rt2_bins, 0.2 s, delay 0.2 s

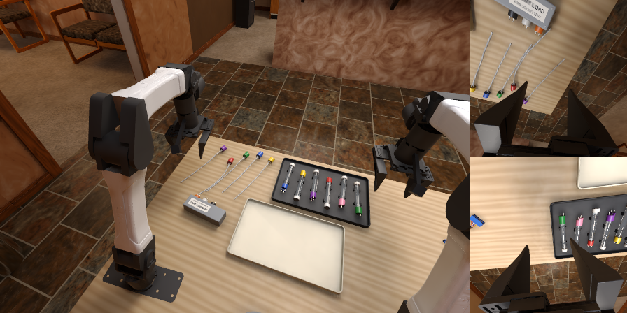R 399 -296 927, 2 3 -100, 0 100 3, 75. L 397 294 927, 7 -1 -100, -2 100 -1, 75. Camera -81 20 1448, 68 18 -71, 25 -97 0

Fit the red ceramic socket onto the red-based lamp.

0 136 132 128 128 125 130 0 135 125 128 128 126 126 0
